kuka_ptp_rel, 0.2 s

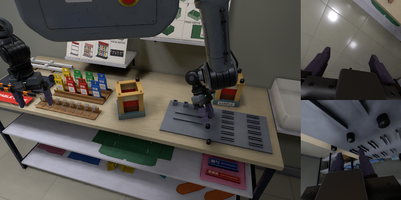R joints -9 15 10 71 -67 -98 22, 181 -411 860, -52 -29 -80, 55 -83 -6, 37. L joints 47 82 -104 139 -49 -43 130, 150 320 1050, 0 0 -100, 0 -100 0, 94. Torso joints 688. Base. Camera -544 -45 1555, 79 -9 -61, -12 -99 -1

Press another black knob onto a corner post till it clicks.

R: PTP_REL {A1 -3.20, A2 -0.54, A3 5.35, A4 4.33, A5 -1.63, A6 6.47, A7 -3.27}
L: PTP_REL {A1 0.03, A2 0.09, A3 0.02, A4 0.11, A5 -0.10, A6 0.01, A7 0.06}
